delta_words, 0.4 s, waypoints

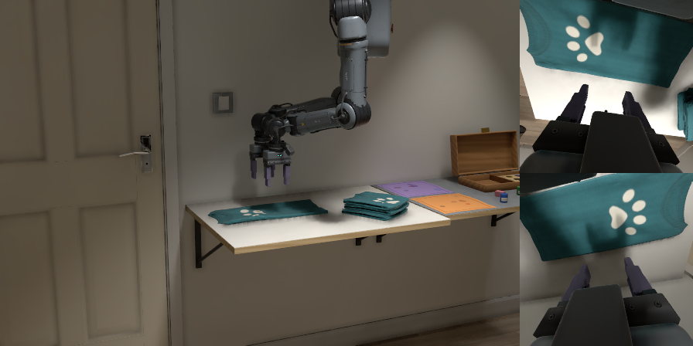R 8 583 2632, 0 100 0, -93 0 -37, 65. L 61 583 2499, 0 100 0, 93 0 36, 64. Base. Camera 726, 0 21 98, 100 1 0

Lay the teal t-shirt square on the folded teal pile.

R left 1 down 119 near 3 tipaway 0 L left 2 down 118 away 2 tipaway 0 B500500500
